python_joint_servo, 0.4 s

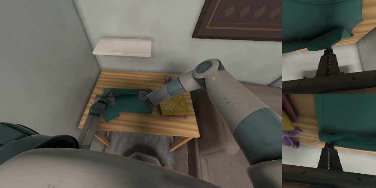R joints 80 -7 -139 87 -164 67 -47, 672 96 60, 80 15 -58, -18 98 0, 4. L joints -14 12 5 120 -1 -46 16, 558 367 89, 87 15 -47, -17 99 0, 3. Torso joints 827. Base. Head 14 54. Camera 125 20 762, 56 14 -81, 25 -97 0
right.servo_j([1.393, -0.118, -2.423, 1.516, -2.865, 1.163, -0.824])
right.gripper.move(0.004)
left.servo_j([-0.248, 0.210, 0.083, 2.097, -0.024, -0.796, 0.279])
left.gripper.move(0.003)
torso.move(0.827)
base.move(0.000, 0.000, 0.000)
head.move(0.249, 0.948)

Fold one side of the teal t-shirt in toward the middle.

right.servo_j([1.408, -0.204, -2.557, 1.512, -2.864, 1.207, -0.667])
right.gripper.move(0.003)
left.servo_j([-0.327, 0.169, 0.096, 2.050, -0.068, -0.608, 0.287])
left.gripper.move(0.002)
head.move(0.251, 0.948)
